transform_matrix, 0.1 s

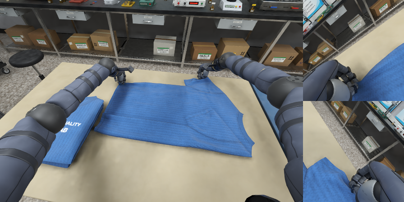R 738 -396 16, 2 0 -100, 98 19 2, 0, tips 16 54 117, 19 59 125, 4 53 122, -12 56 122, -28 57 109. L 757 90 15, 2 -1 -100, -98 19 -2, 0, tips 17 -49 119, 22 -62 125, 4 -57 123, -12 -56 122, -28 -59 110. Base. Head -7 49. Camera 128 -9 550, 66 -8 -75, -12 -99 0
right matrix: -0.195 0.981 0.019 0.738 0.981 0.195 0.001 -0.396 -0.003 0.019 -1.000 0.016; gripper: 0.000; thumb: 0.016 0.054 0.117; index: 0.019 0.059 0.125; middle: 0.004 0.053 0.122; ring: -0.012 0.056 0.122; little: -0.028 0.057 0.109
left matrix: -0.190 -0.982 0.016 0.757 -0.982 0.190 -0.006 0.090 0.003 -0.016 -1.000 0.015; gripper: 0.000; thumb: 0.017 -0.049 0.119; index: 0.022 -0.062 0.125; middle: 0.004 -0.057 0.123; ring: -0.012 -0.056 0.122; little: -0.028 -0.059 0.110
base: 0.000 0.000 0.000
head: -0.121 0.850

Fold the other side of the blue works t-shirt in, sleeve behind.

right matrix: -0.194 0.981 0.018 0.736 0.981 0.194 0.002 -0.397 -0.002 0.018 -1.000 0.015; thumb: 0.020 0.073 0.106; index: 0.019 0.037 0.116; middle: 0.004 0.048 0.120; ring: -0.012 0.054 0.122; little: -0.028 0.056 0.109
left matrix: -0.190 -0.982 0.014 0.755 -0.982 0.190 -0.006 0.091 0.003 -0.015 -1.000 0.015; thumb: 0.020 -0.074 0.104; index: 0.020 -0.039 0.116; middle: 0.004 -0.049 0.120; ring: -0.012 -0.055 0.122; little: -0.028 -0.057 0.110
head: -0.119 0.850
